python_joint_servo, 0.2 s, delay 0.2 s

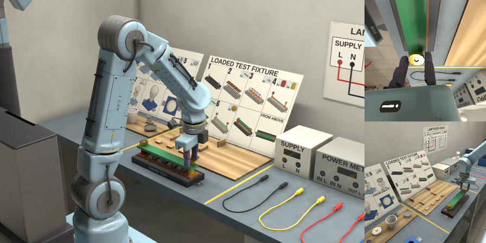R joints 10 9 7 129 -14 48 62, 406 -24 77, 0 0 -100, 97 22 0, 35. Torso joints 379. Camera -598 -945 736, 67 65 -37, 69 -72 -1
arm.servo_j([0.175, 0.159, 0.116, 2.254, -0.247, 0.845, 1.082])
arm.gripper.move(0.035)
torso.move(0.379)

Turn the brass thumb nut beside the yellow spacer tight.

arm.servo_j([0.248, 0.145, 0.227, 2.278, -0.264, 0.838, 0.305])
